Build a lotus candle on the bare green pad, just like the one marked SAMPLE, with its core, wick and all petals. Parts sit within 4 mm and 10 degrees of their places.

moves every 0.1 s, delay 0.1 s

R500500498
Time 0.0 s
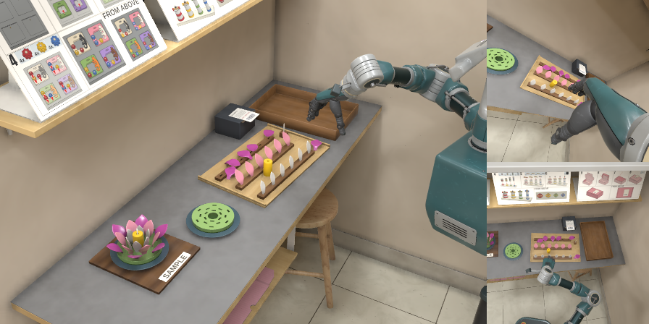C534 R558712609500600500431501573096t515488623i521606624m504606625r487607622l472604602e642691632

R500503498
R500510499e501510501
R500518499e500519500
R500522499e500524500
R500520498e500523500
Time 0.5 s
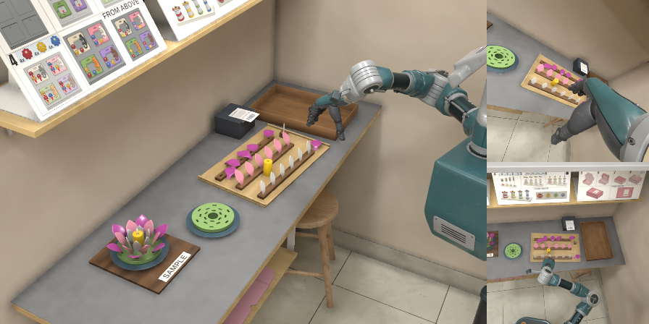C534 R558717609501600499431501573096t515488623i521606624m504606625r487607622l472604602e642695632

R500515498e500517500
hold
hold
hold
hold
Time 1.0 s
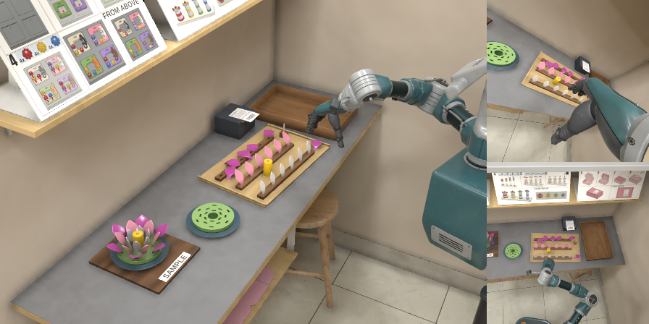C534 R558722609500600500431501573096t515488623i521606624m504606625r487607622l472604602e642701632

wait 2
R500500498499500500500
R500502496497500501500
R500503493495500501500e505501502
R500505489492500502500e507500502
R500505486488500503500e509503502
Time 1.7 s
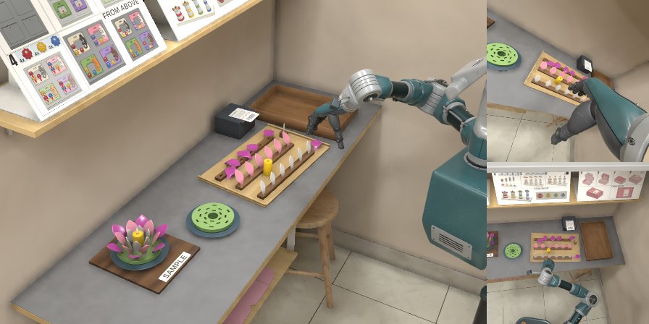C534 R558723608500600495431503573096t515488623i521606624m504606625r487607622l472604602e643702632

R501506483484500503500e510507502
R501506480481501503500e511506502
R502505477478502504500e516505503
R503502473475502504500e518503503
R504498471471504504500e520506503
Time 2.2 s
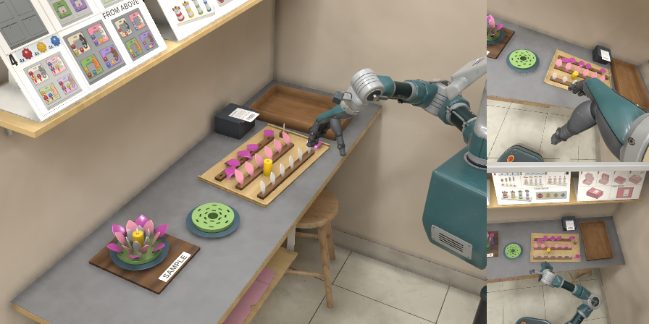C534 R558726598493594467432520570096t515488623i521606624m504606625r487607622l472604602e648704633

R504493470468506504500e520507502
R504488470465508503500e521508502
R504481471461509503500e523505501
R504474473458511502500e526506501
R504466479455514501500e527507500
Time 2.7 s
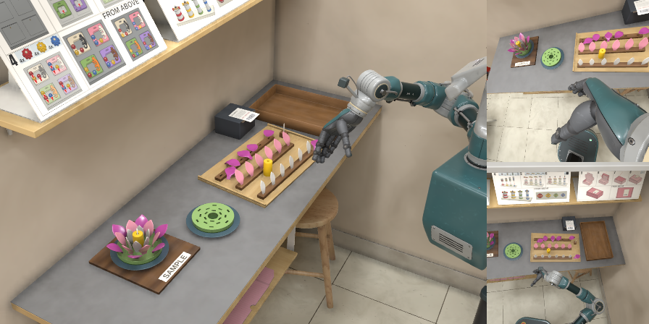C534 R559720581481559422437554556096t515488623i521606624m504606625r487607622l472604602e658706634

R503461486452515499500e527508499
R502456496450517497500e528505498
R501453507448518496500e530505497
R500453519446519494500e529506496
R499454531444520493500e528505495
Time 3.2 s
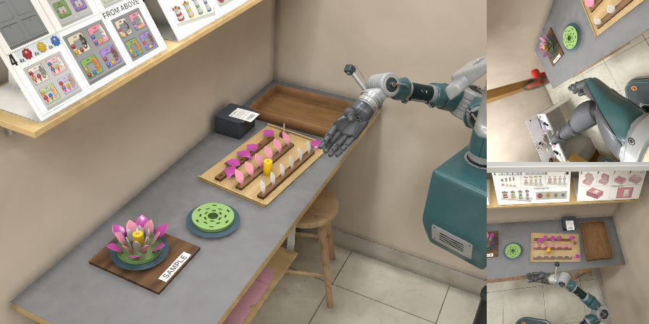C534 R559697577455484412449585510096t515488623i521606624m504606625r487607622l472604602e671708633

R500459543443521492500e531504494
R502467554442521491500e531503493
R504477563442521491500e530502492
R506489570441522490500
R511502573441522490500
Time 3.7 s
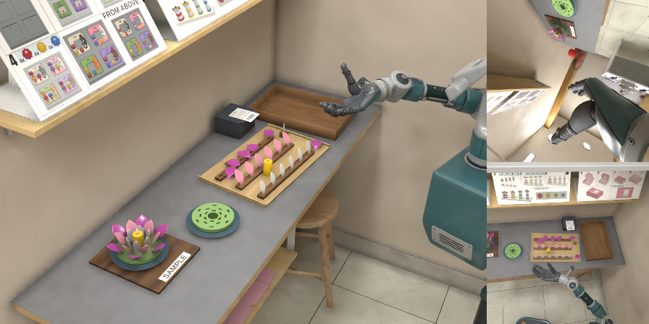C534 R559676604427434483451568445096t515488623i521606624m504606625r487607622l472604602e686709630

R516514572442522491500
R521526568443523491500
R527536563444523491500
R533543556445523492500e525495487
R538548548446524493500e525499486
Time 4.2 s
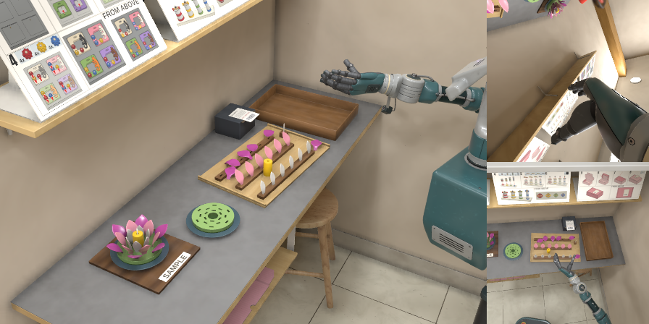C534 R569687644430476567430505429096t515488623i521606624m504606625r487607622l472604602e700708624

R542552538447525493500
R546552529449525495500
R549550520452526496500
R550545512454527497500
R550540505457528498500
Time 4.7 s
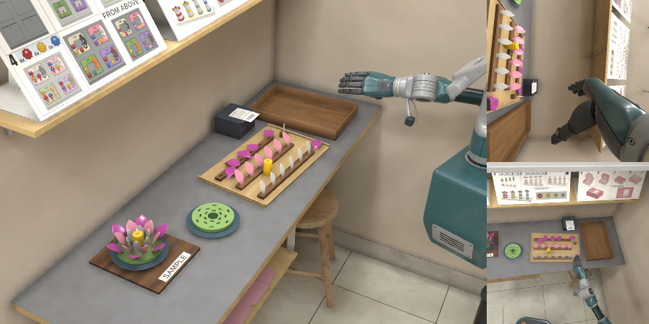C534 R593716664466555576407467482096t515488623i521606624m504606625r487607622l472604602e712705617

R548534499460528499500
R544528495465527499500
R540522492469525499500
R534518490474523499500
R529513489478520499500
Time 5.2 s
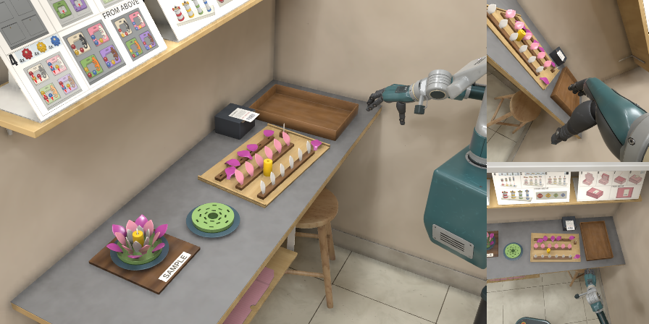C534 R618735662494595532415479548096t515488623i521606624m504606625r487607622l472604602e721700610

R523509490482516499500
R519506492486513499500
R514504493490510500500
R509502494494507500500
R504501496497503499500
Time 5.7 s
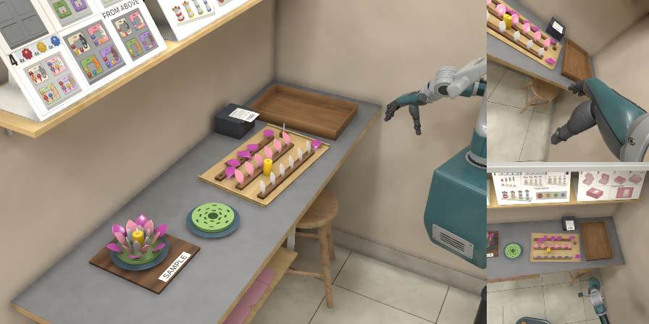C534 R630741656499600503432498573096t515488623i521606624m504606625r487607622l472604602e724697606

R501500498499501499500
hold
hold
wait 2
R499498498
R499498497
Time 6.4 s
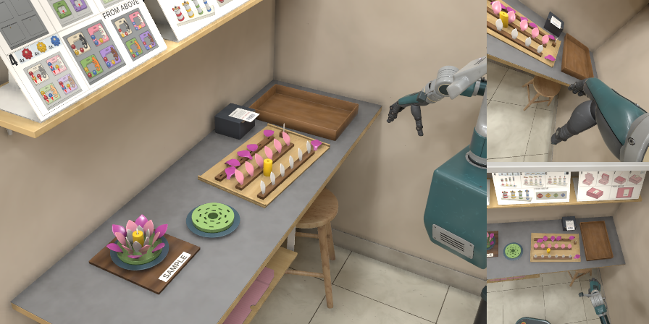C534 R632741655500600500435500576096t515488623i521606624m504606625r487607622l472604602e724697606

hold
hold
hold
B502501503
B509505511
B519511525
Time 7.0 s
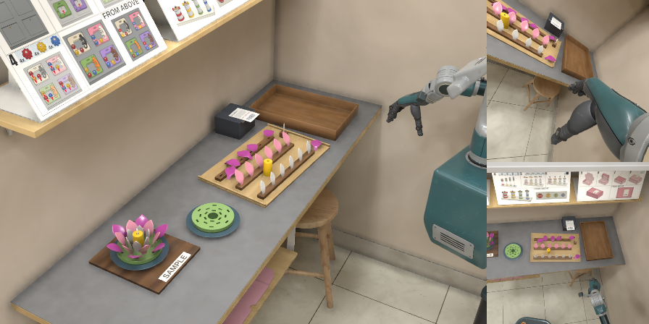C534 R631741655500600500434500575096t515488623i521606624m504606625r487607622l472604602e724697606

B531518539
B540524552
B547529561
B551532568
B554534571
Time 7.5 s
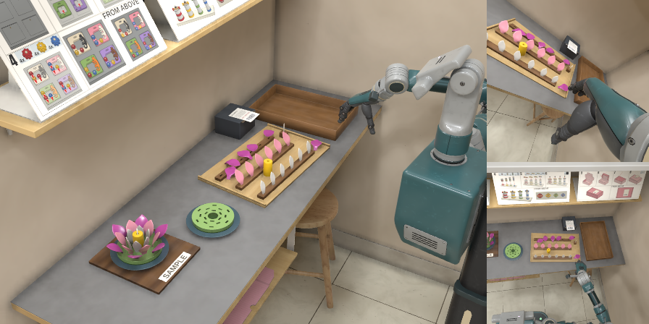C534 R585741656500600500422500563096t515488623i521606624m504606625r487607622l472604602e691697622

B554534571
B552533569
B548530563
B542526555
B533520544
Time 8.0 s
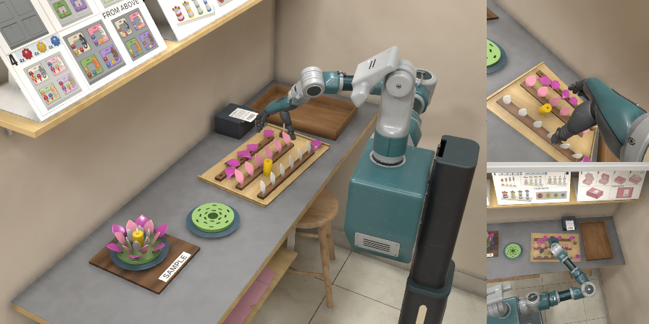C534 R520741645501600500409500542096t515488623i521606624m504606625r487607622l472604602e630697637

B523514531
B513507517
hold
hold
hold
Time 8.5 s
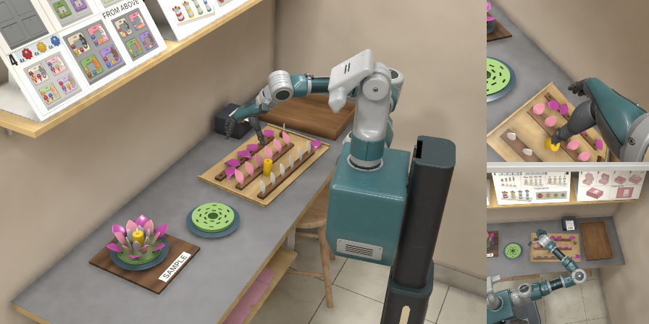C534 R500741637500600500406500535096t515488623i521606624m504606625r487607622l472604602e606696638

hold
hold
hold
hold
hold
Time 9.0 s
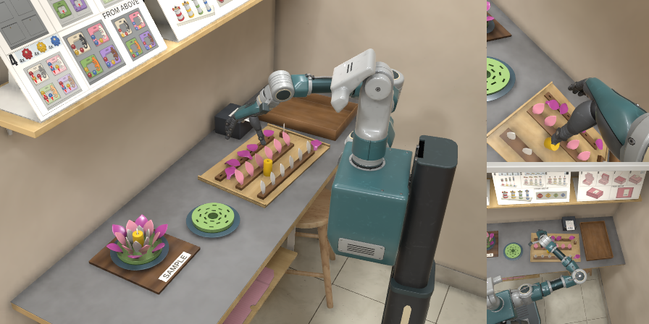C534 R500741637500600500406500535096t515488623i521606624m504606625r487607622l472604602e606697639

hold
Ri499500500m500493500r500499500
Ri497500500m500467494r500480501l501492504
Ri495500500m501444473r501448487l503463506
Ri495500500m502448457r502437457l507439486
Rm502471460r502457447l506445457
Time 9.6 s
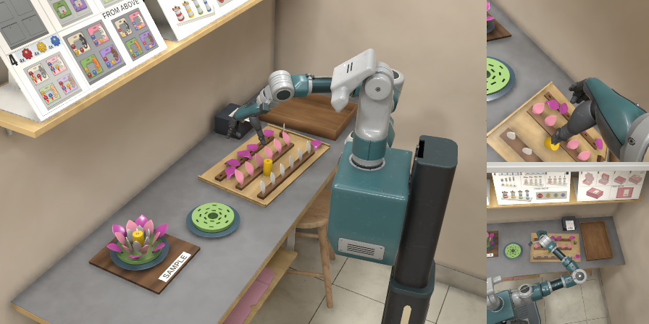C534 R501741637500600500406500535080t515488623i517605624m505560610r488569617l473581609e606697638

Rm501491477r502485460l504473453
Rm501498491r501498486l501496471
Rm500500495r500500498l500501493
Rr500500497l501500497
Rr500500498
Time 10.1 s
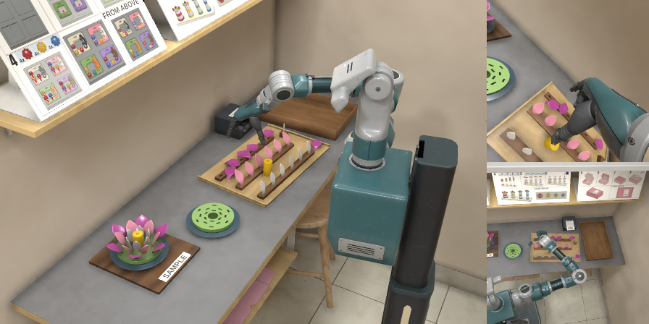C534 R501741637500600500406500535072t515488623i515605624m506543576r490540569l479539562e606697638

Rm500500499r500500498
Rr500500499
Rr500501499
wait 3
R499499500500497500500t500503501i500492502
R498499502501494500500t500508502i500486502
R497499505501489500500t500511501i500484497
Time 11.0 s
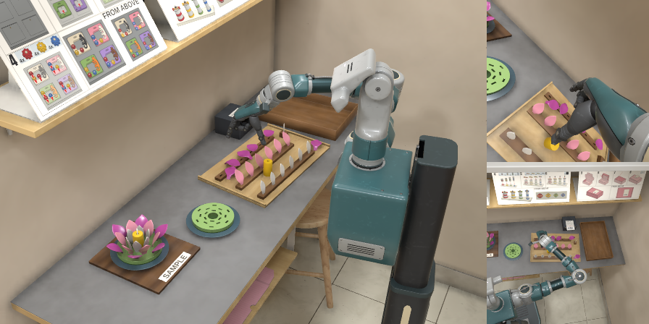C534 R500741638500600500406500534071t515488623i515604624m506544574r490540566l479539559e606697639

R497500508501485500500t500511501i500488494
R496499510501482500500t500509498i500490486
R495499510501480500500t500509493i501491485
R494499510501480500500t500511486i500496492
R495499511501480500500t500511484i500497495
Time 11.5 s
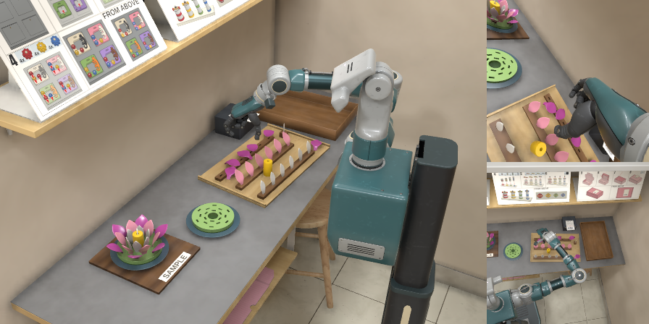C534 R498741642500600501400500507042t515505623i516580612m506544574r490540566l479539559e604698639

R495499511501480501500t501511496i501494497m500500499r500500499
R495499510501480501500t499498502i500498498m500500499r500500499
R495500510501480500500t500500498m500500501
R495503510502480500500t500500495m500500501r500500501
R496512511502480501500
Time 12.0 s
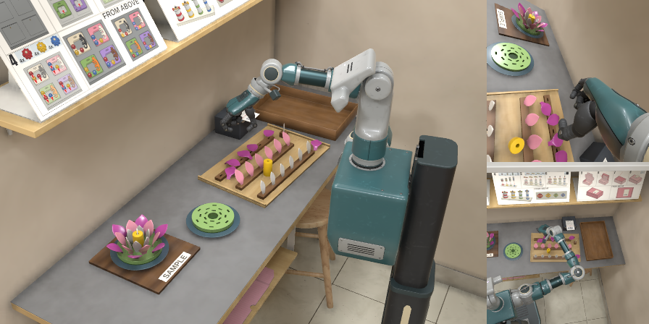C534 R495741649499600502404500472031t516514613i516576607m506544574r490540566l479539559e598701641

R496523511501480501500t500501497i500501500
R495534511501480500500
R495542510501480500500
R495545509501482500500
R496543509501484501500r500500499
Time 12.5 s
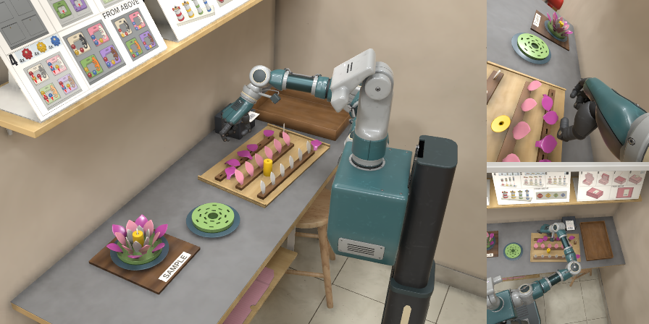C534 R492754655497600503420499440029t516516607i516578607m506544575r490540567l479539559e587708643

R497536506501488501500
R499529503501493500500
R500517500
Re497499500
hold
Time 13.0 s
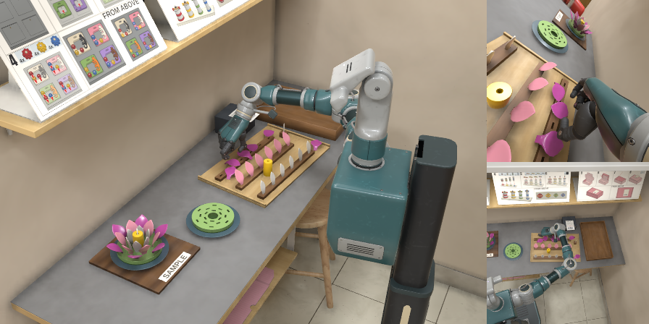C534 R491771658496600503433499426029t516516607i516578607m506544575r490540566l479539559e580715642

hold
hold
R500502499500499500500
R499505499
R498509499
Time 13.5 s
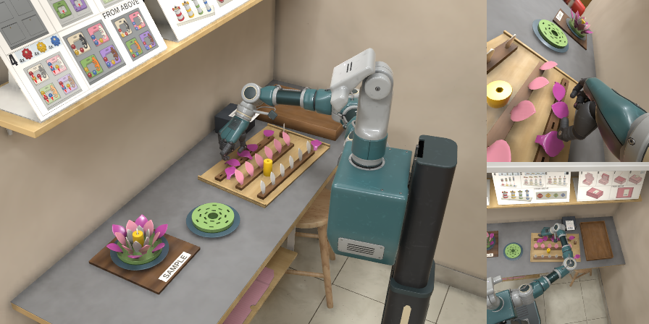C534 R491772658496600503433499426029t516516607i516578607m506544575r490540566l479539559e579714642

R499511500499499499500
R500511500
R500510499500500500500
R500508498
R501505498
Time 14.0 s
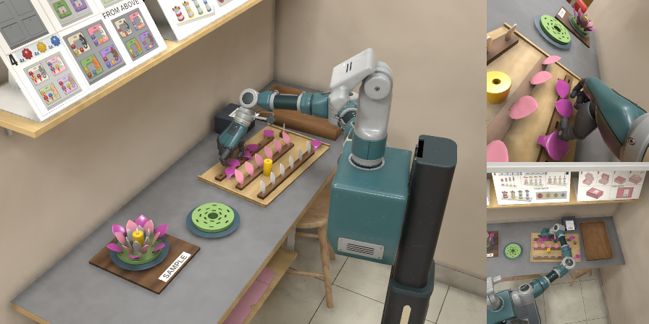C534 R490778658496600502434499425029t516516607i516578607m506544575r490540566l479539559e577717642

R501502499
hold
R500499499
Rt500502500i500497500
Rt501505499i501495500
hold
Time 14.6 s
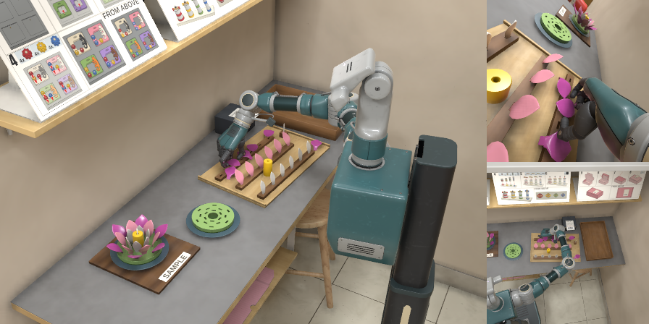C534 R490779658496600502434499425028t516517607i516576607m506544575r490540566l479539559e577717642

Rt501505500i501495500
Ri500495500
Ri500495500
Rt499498500i500499500m500500499
Rt499501499i500498499m500500498r500500498l500501499
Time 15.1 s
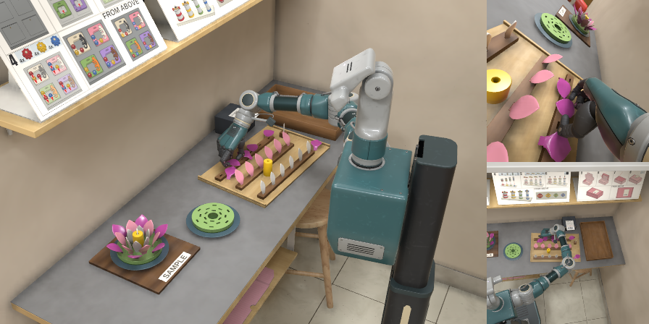C534 R490779658496600502434499425021t517521607i517571608m506544575r490540566l479539559e577717642

Rt500502499m500500497r500500497l500500498
R501497499t501505499i501496499m500500497l500500497
R501493498m500500497r500500497l500500497
R501489498i501496499m500500497
R501486498t500505499i500495499m500500497r500500497l500501498
